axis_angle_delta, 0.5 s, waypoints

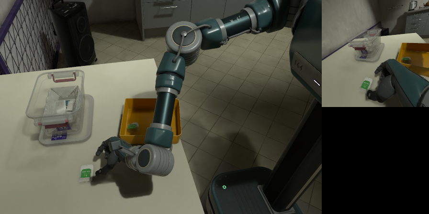R 672 2 804, 73 -2 -68, -2 -100 0, 35, tips 15 12 124, 15 81 126, 6 44 74, -10 40 66, -22 39 59. Camera 574 444 1432, -14 -71 -69, -98 20 0

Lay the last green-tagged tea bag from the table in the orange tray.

position: 4.4 0.0 -3.8; rotation: -0.44 0.55 -0.71 0.1; gripper: 2.2; thumb: 0.0 0.9 0.0; index: 0.0 -1.1 0.0; middle: 0.0 0.0 0.0; ring: 0.0 0.0 0.0; little: 0.0 0.0 -0.1
